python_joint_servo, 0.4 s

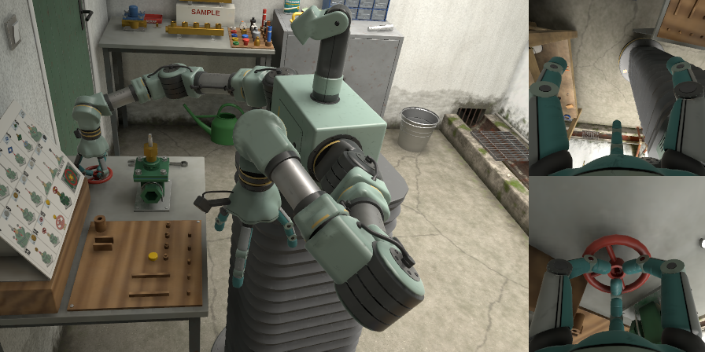R joints 74 48 -90 56 -118 87 -18, 566 -465 35, 0 0 -100, -100 0 0, 20, tips 0 -18 132, 15 9 132, -16 8 132. L joints 120 68 -82 137 -104 133 -35, 278 298 366, 0 0 -100, 50 -87 0, 142, tips 0 82 147, 71 -41 147, -71 -41 147. Torso joints 412. Base. Camera 487 890 967, -29 -77 -57, -95 29 9
right.servo_j([1.283, 0.845, -1.573, 0.970, -2.054, 1.522, -0.315])
right.gripper.move(0.020)
right.move_thumb(0.000, -0.018, 0.132)
right.move_index(0.015, 0.009, 0.132)
right.move_middle(-0.016, 0.008, 0.132)
left.servo_j([2.096, 1.193, -1.423, 2.392, -1.819, 2.327, -0.612])
left.gripper.move(0.142)
left.move_thumb(0.000, 0.082, 0.147)
left.move_index(0.071, -0.041, 0.147)
left.move_middle(-0.071, -0.041, 0.147)
torso.move(0.412)
base.move(0.000, 0.000, 0.000)

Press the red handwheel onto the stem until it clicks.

right.servo_j([1.319, 0.878, -1.587, 1.047, -2.066, 1.555, -0.320])
right.gripper.move(0.005)
right.move_thumb(0.000, -0.001, 0.120)
right.move_index(-0.008, -0.005, 0.111)
right.move_middle(0.008, -0.004, 0.111)
left.servo_j([2.096, 1.194, -1.423, 2.393, -1.818, 2.327, -0.612])
